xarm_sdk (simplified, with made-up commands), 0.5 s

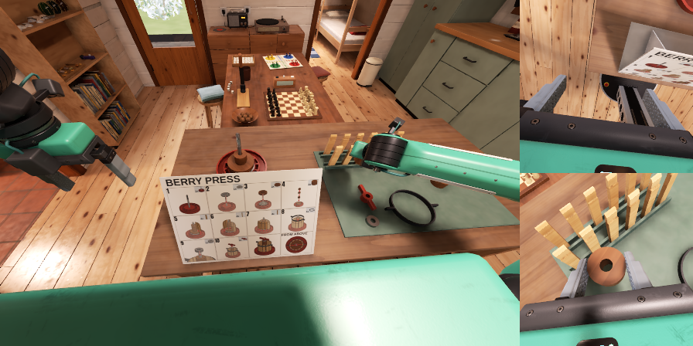R 529 -412 169, 59 -39 -70, -53 -85 2, 51. L 349 298 336, 0 0 -100, 1 -100 0, 110. Base. Camera 129 -6 616, 61 -5 -79, -8 -100 0
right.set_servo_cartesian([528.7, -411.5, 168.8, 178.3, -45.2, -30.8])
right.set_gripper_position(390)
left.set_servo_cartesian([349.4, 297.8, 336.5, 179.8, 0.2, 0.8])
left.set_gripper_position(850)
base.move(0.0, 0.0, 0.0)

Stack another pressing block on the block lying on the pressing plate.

right.set_servo_cartesian([546.0, -318.5, 196.2, 178.3, -45.0, 6.5])
right.set_gripper_position(316)
left.set_servo_cartesian([349.4, 297.7, 336.5, 179.8, 0.2, 0.8])
